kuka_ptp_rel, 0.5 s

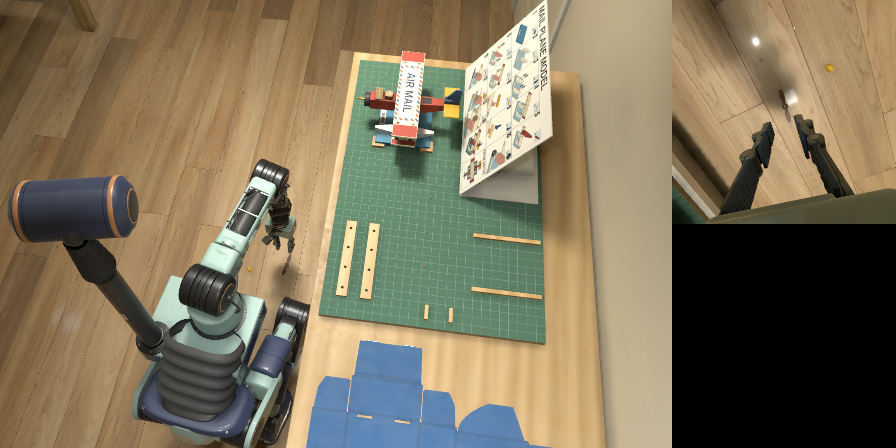R joints 6 88 10 80 -37 16 33, 498 12 159, -1 0 -100, 4 100 0, 36. Torso joints 15. Base. Camera -475 -480 2176, 48 14 -87, 27 -96 -1

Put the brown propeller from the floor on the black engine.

PTP_REL {A1 0.78, A2 16.03, A3 2.90, A4 -19.23, A5 -1.14, A6 3.79, A7 -3.53}
SET_torso({t1 0.9})
